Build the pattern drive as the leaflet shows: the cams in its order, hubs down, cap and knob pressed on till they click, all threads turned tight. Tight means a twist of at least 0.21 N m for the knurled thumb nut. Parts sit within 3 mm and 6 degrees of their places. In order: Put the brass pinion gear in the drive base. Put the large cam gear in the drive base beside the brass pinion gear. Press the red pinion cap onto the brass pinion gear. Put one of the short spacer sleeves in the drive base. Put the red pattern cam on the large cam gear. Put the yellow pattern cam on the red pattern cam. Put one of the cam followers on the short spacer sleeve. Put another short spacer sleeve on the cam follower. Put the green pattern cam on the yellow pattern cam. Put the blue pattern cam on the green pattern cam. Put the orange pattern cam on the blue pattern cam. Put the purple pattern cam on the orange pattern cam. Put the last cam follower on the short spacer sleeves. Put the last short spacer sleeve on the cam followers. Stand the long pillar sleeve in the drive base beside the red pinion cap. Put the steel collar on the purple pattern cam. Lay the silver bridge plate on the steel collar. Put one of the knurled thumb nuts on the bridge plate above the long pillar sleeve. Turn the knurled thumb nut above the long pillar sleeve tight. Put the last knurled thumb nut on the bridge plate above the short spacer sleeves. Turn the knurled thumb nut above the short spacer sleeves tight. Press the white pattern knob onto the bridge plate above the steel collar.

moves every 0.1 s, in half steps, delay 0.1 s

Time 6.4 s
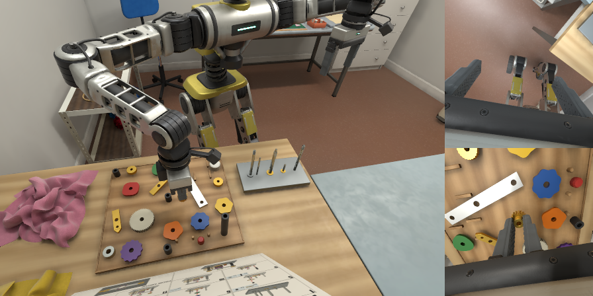C544 R485624333500600499526500404014e424561372 L595584421500600500416500446110e633543481

R605434543502504499500e556472465
R606438545500506500500e569468463
R607442547500506500500
R610446547500506500500
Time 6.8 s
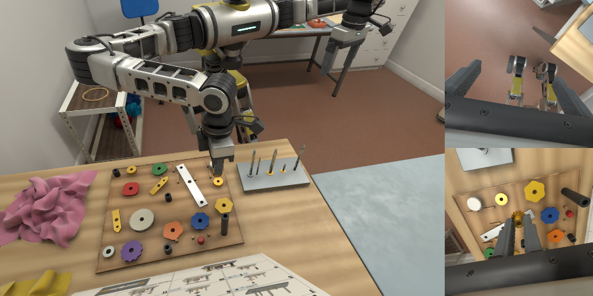C544 R505611342500600500523500403014e435556366 L595584421500600500416500445110e633544481

R611454546502506499500
R614460546502504499500
R616472550499504498500
R616488550499504498500e609476494
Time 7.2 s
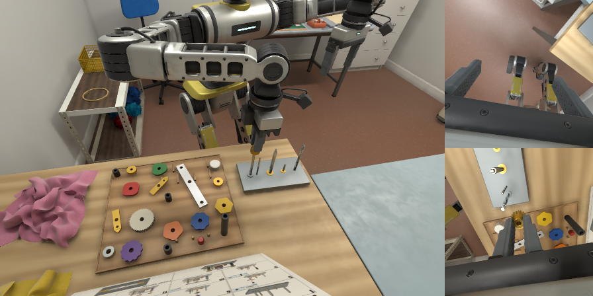C544 R533601353500600500519500402014e461549359 L595584421500600500416500446110e633543481

R610520547e605494499
R597552539500502500500
R562588525
R530604511
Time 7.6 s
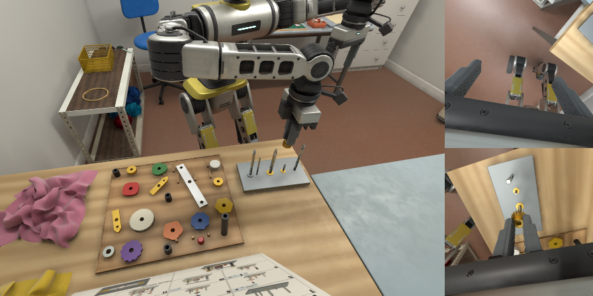C544 R553611362499600500517500401014e481552360 L595584421500600500416500446110e633543481

R507590503
R500562500
R499530498
hold
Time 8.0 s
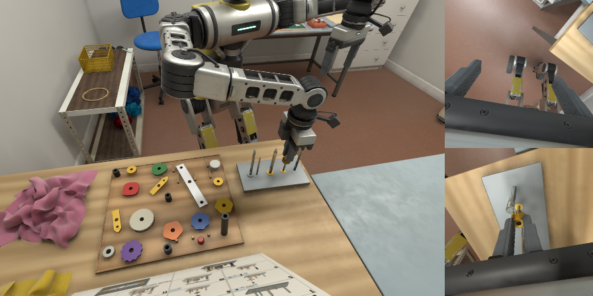C544 R554625362500600500517500401014e483558359 L595584421500600500416500446110e633543481

hold
R498500501
hold
R500504500
R502506499
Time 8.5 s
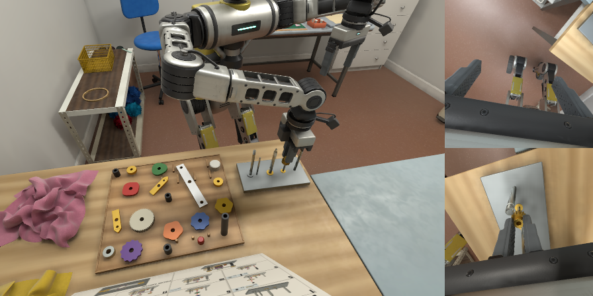C544 R554626362500600500517500401014e483559359 L595584421500600500416500446110e633543481

R503510500
R503512500
R500510500
hold
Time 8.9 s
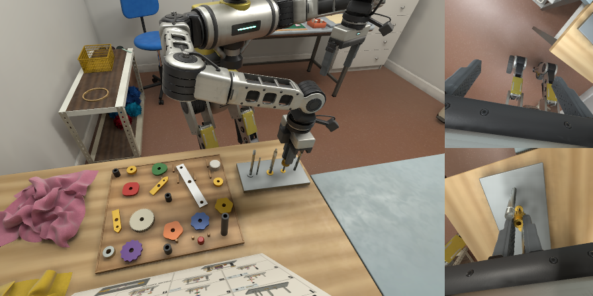C544 R554628362500600500517500401014e483560359 L595584421500600500416500446110e633543481

hold
hold
R500514500
R500530500
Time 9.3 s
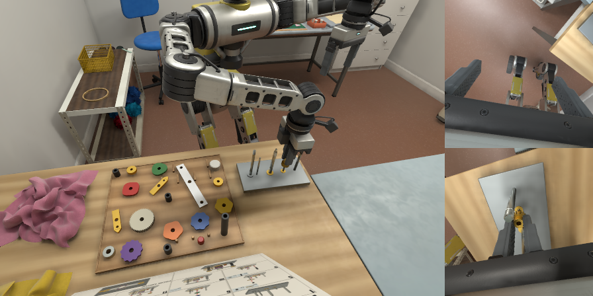C544 R554629362500600500517500401014e483561359 L595584421500600500416500446110e633543481

R500534500
R500526500
R500516500
hold
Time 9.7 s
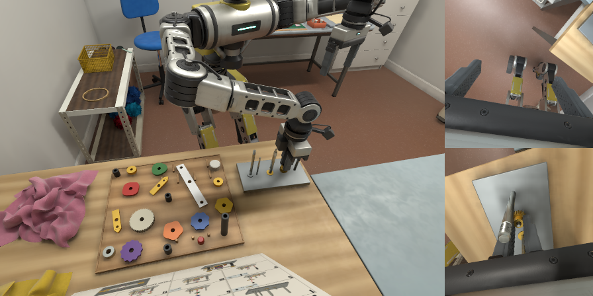C544 R554635362500600500517500401014e484564359 L595584421500600500416500446110e633543481

hold
hold
R500500500500500500514
hold
hold
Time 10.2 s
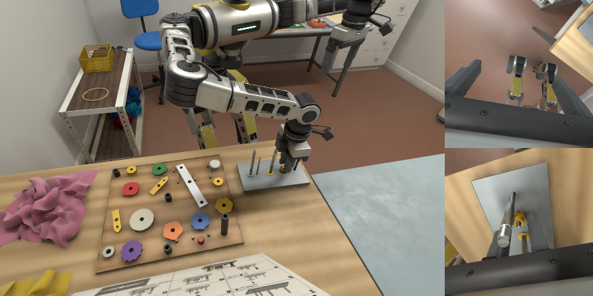C544 R554636362500600500517500401028e484564359 L595584421500600500416500446110e633543481

hold
R500488500
R500466500
R497434500
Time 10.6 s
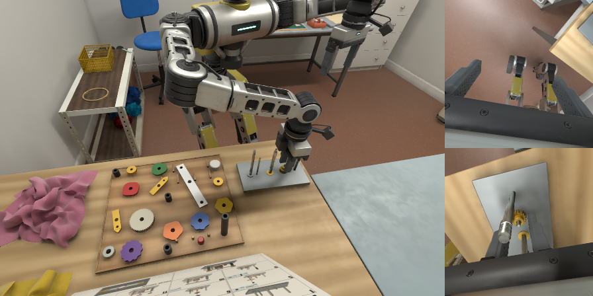C544 R554634362500600500517500401028e484564359 L595584421500600500416500446110e633543481

R493404497e483446500
R472394488
R440402474
R409426462
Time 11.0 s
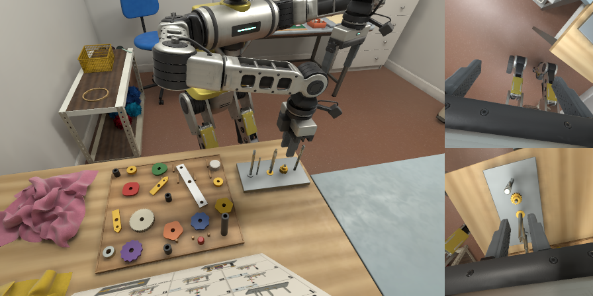C544 R550613361500600500517500401028e480554359 L595584421500600500416500445110e633544481

R390458453
R382484449500500500514
R380500448
R378512449501500502524
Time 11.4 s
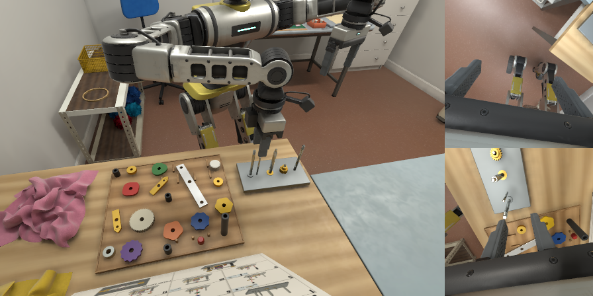C544 R522605349501600499517499401042e451552361 L595584421500600500416500446110e633544481

R378520449e400514532
R380528448500500500510
R382534449500500500500
R384540450
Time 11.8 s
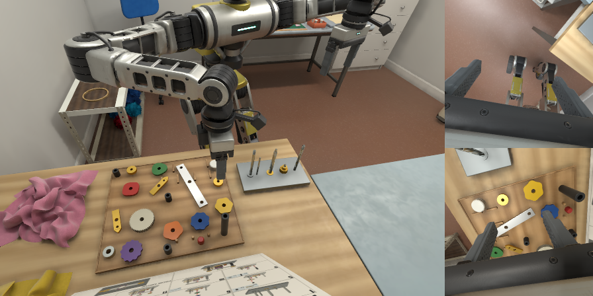C544 R499610339501600500517500401071e435555367 L595584421500600500416500446110e633543481

R384542450
R386546451
R388552452
R393556453
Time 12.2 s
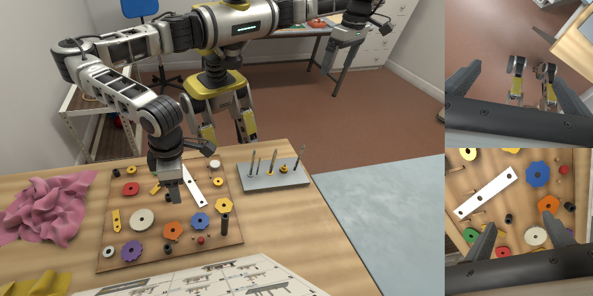C544 R474620328501600500517500401071e421560375 L595584421500600500416500446110e633544481

R401560458
R421560468
R452552480
R479534491
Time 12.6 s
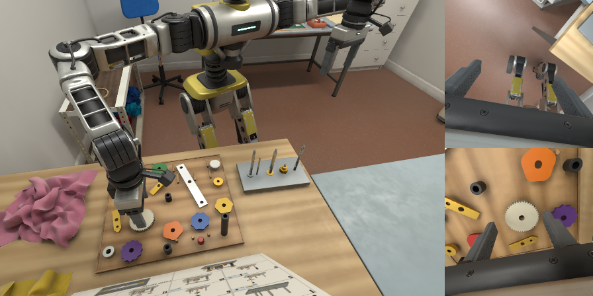C544 R454633320500600500517500401071e416563380 L595584421500600500416500446110e633543481

R495514496
hold
hold
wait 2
R501512502
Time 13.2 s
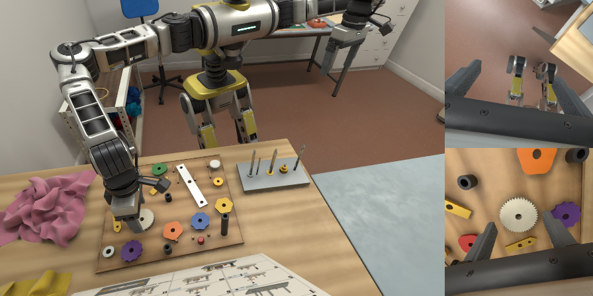C544 R453636320500600500517500401071e416564380 L595584421500600500416500446110e633543481

R501524502
R500526500
R500520500
R500510500
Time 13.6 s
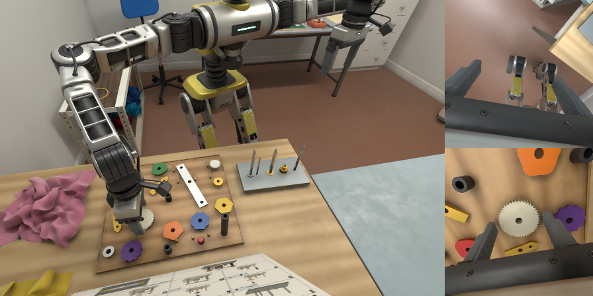C544 R453640320500600500517500401071e417565379 L595584421500600500416500446110e633543481

R500502500500500500460
R500500500500500500460
R500500500500500500460
R500500500500500500490
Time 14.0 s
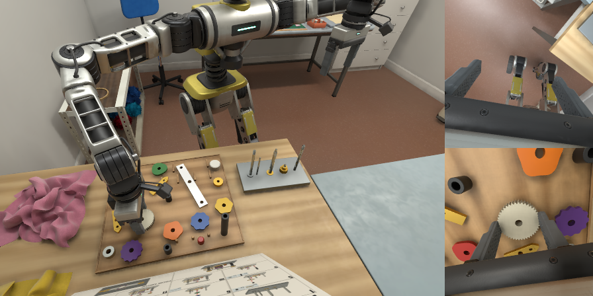C544 R453641320500600500517500401058e417565379 L595584421500600500416500446110e633543481

R503498500500500500490
R511482505500500500490
R524462510
R552448524
R581442538e509484491 Le500500500
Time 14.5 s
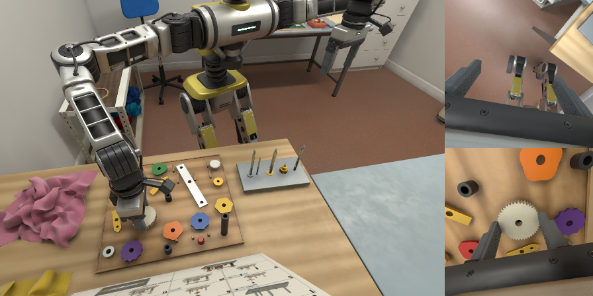C544 R456637321500600500517500401058e417564379 L595584421500600500416500446110e633543481

R600440544e522480482
R608444548
R613450552
R613454552
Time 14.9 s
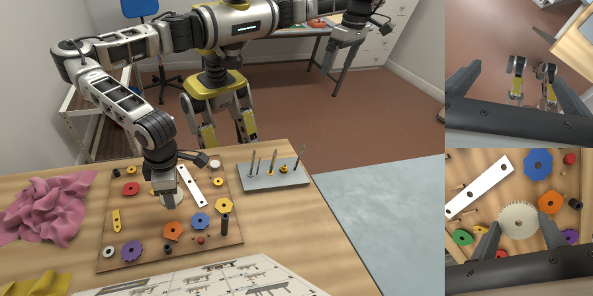C544 R479623331500600500517500401058e423560374 L595584421500600500416500446110e633543481

R615456551
R616458552e571476459
R616462552e578472461
R616464552e586470466
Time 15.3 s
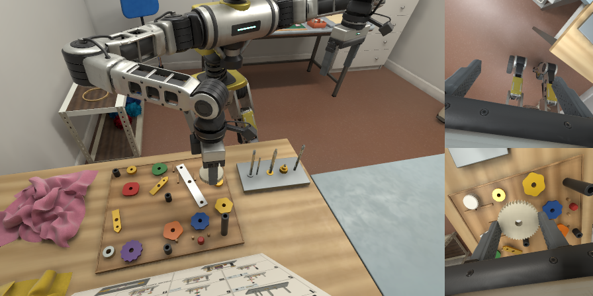C544 R501615341500600500517500401058e434557367 L595584421500600500416500446110e633543481

R616468552
R616470552
R614480554
R606492549
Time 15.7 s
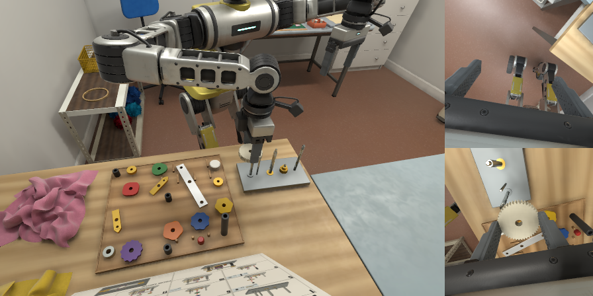C544 R530607354500600500517500401058e461550359 L595584421500600500416500446110e633544481

R573512534
R538526515
R512520503
R503508500
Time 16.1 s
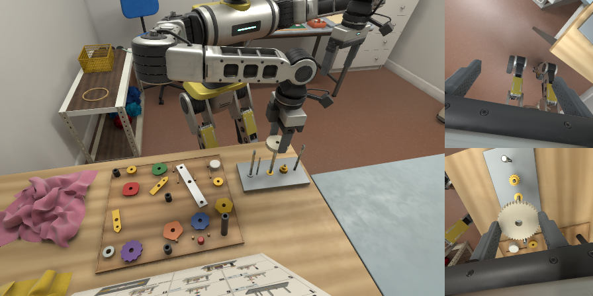C544 R543609360500600500517500401058e471551359 L595584421500600500416500446110e633544481

hold
hold
R497502500
R497506500
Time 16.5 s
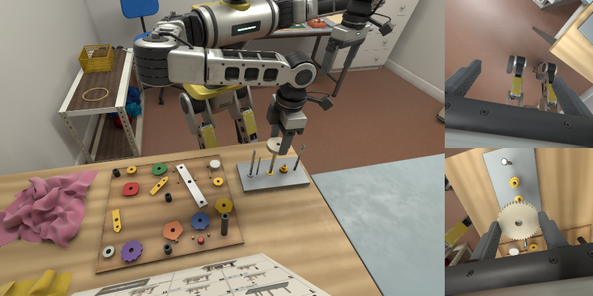C544 R544610361500600500517500401058e471552359 L595584421500600500416500446110e633544481

R500514500
R500520500
R500520500
R500516500
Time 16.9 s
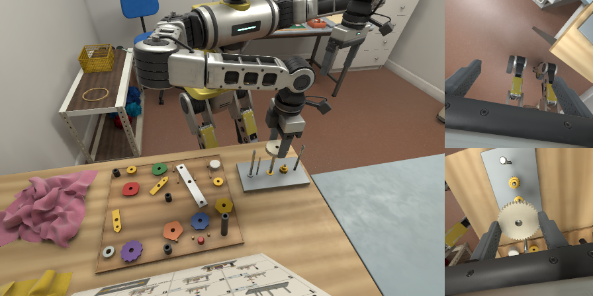C544 R543613361500600500517500401058e471553359 L595584421500600500416500446110e633544481

R500510500
hold
hold
hold
R500520500
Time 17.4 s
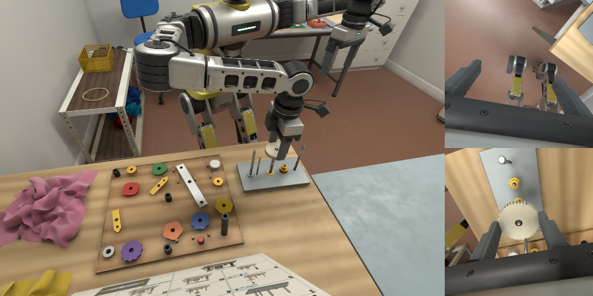C544 R543615361500600500517500401058e471554358 L595584421500600500416500446110e633544481

R500544500
R500566500
R500576500e509528499
R500566500
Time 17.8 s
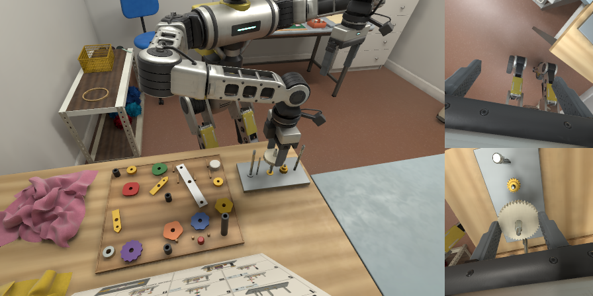C544 R543624361500600500517500401058e472558358 L595584421500600500416500446110e633544481

R500544500
R500522500
hold
hold
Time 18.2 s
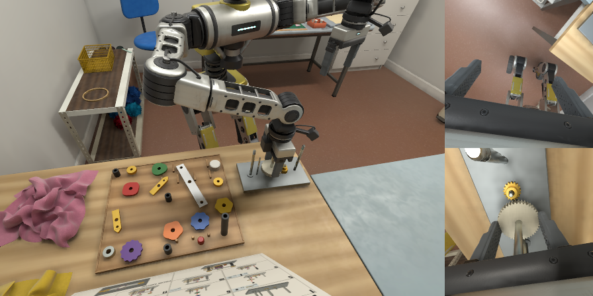C544 R543634361500600500517500401058e473562358 L595584421500600500416500446110e633543481

hold
R500500500500502500515
hold
hold
hold
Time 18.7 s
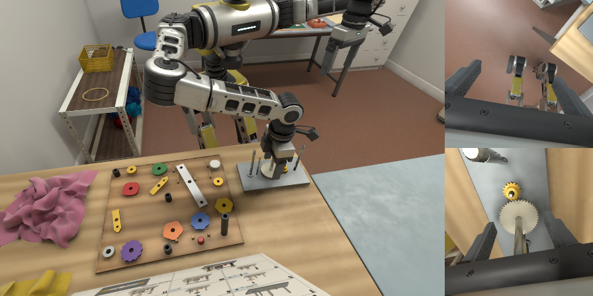C544 R543634361500600500516500401073e473562358 L595584421500600500416500446110e633543481

R500488500
R500468500
R494440492
R483414483
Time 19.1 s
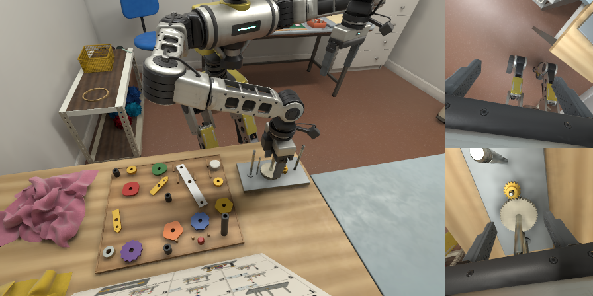C544 R543630360500600500516500401073e472559358 L595584421500600500416500446110e633543481

R466406466
R447416442
R429436425500500500484
R420456415
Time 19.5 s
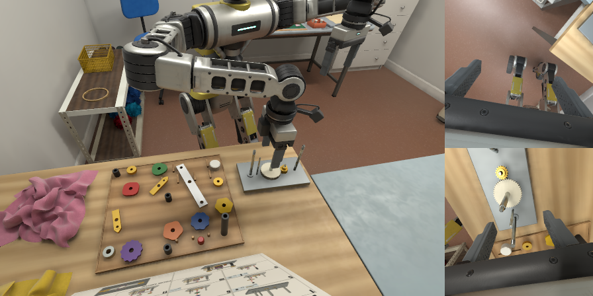C544 R534611351501600500516500401073e460552359 L595584421500600500416500446110e633543481

R416476410501500502462
R414494407e451500510
R414512407498500501493e460504509
R415524408
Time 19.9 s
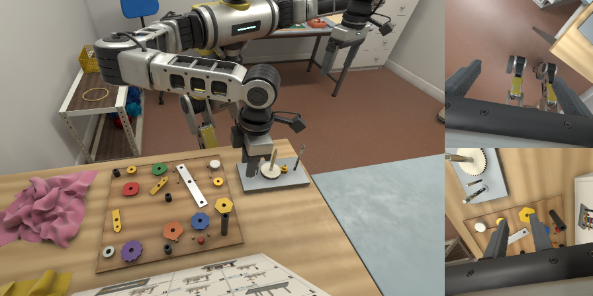C544 R518606334500600501516501401033e451552361 L595584421500600500416500446110e633543481

R418542413
R423560420
R434578432
R450590447
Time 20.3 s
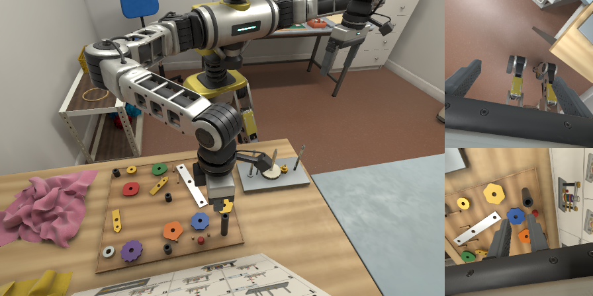C544 R498617313500600500516500401026e445559362 L595584421500600500416500446110e633544481

R471588466
R490570485
R498542497
R500516500
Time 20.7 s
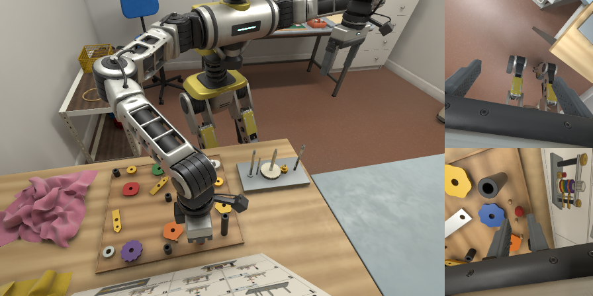C544 R492633307500600500516500401026e447564361 L595584421500600500416500446110e633544481

hold
hold
R503512500
R503524500
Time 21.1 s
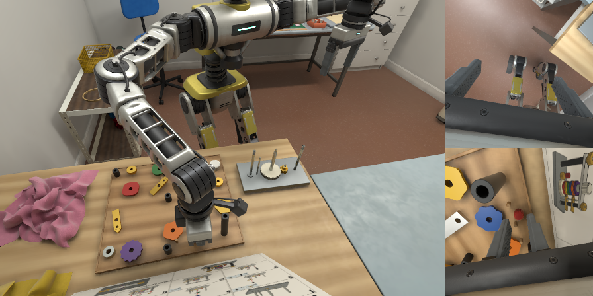C544 R492635306500600500516500401026e447565361 L595584421500600500416500446110e633544481

R500528500
R500524500
R500518500
R500512500
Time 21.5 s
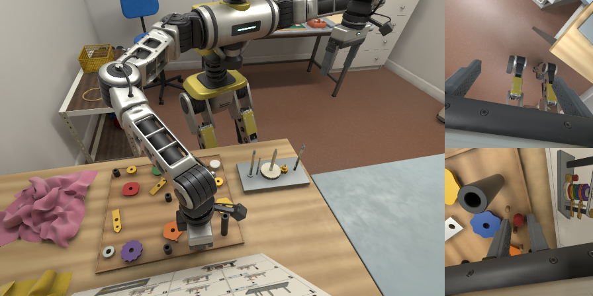C544 R493641307500600500516500401026e448567361 L595584421500600500416500446110e633544481

hold
R500502500500500500474
hold
hold
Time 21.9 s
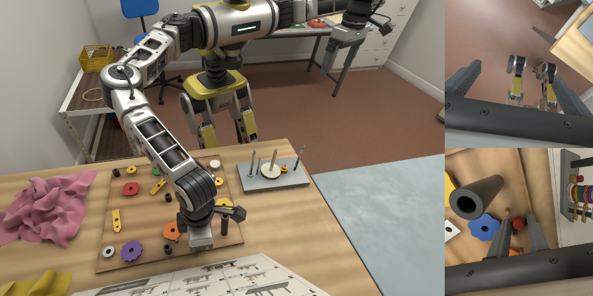C544 R492642307500600500516500401026e449568361 L595584421500600500416500446110e633544481

hold
R501496502
R501480502
R504456502
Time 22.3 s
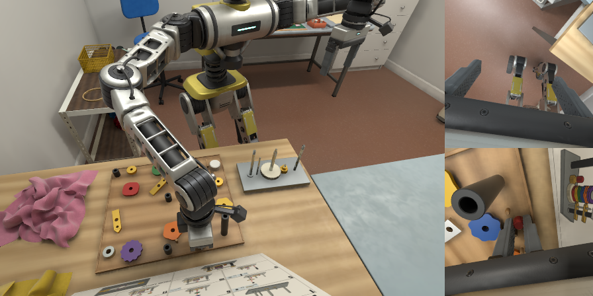C544 R493640307500600500516500401015e448567361 L595584421500600500416500446110e633544481

R513426511e488464501
R525404524e491456501
R543400540e497456502
R560408553
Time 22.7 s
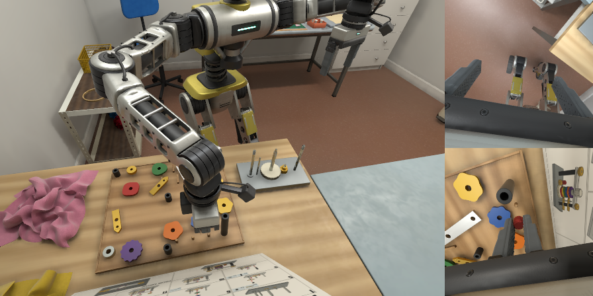C544 R498621312500600499516499401015e446559362 L595584421500600500416500445110e633544481

R572422567
R581436572
R586454579
R591466583
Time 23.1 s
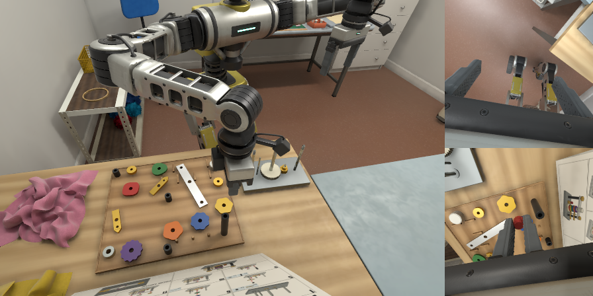C544 R513608325500600499516499401015e449554361 L595584421500600500416500445110e633544481

R592478584
R595488585
R595502585
R592516584e576492497
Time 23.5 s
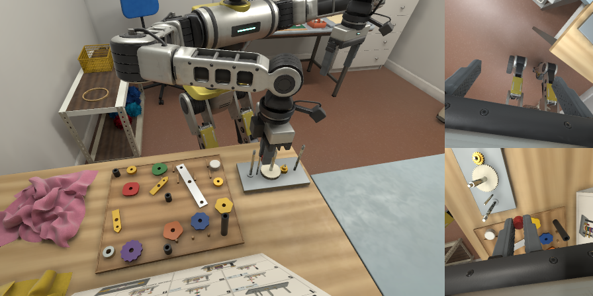C544 R536604346500600499516500401015e465550359 L595584421500600500416500446110e633544481

R589536579
R579556574
R556580551
R530592528
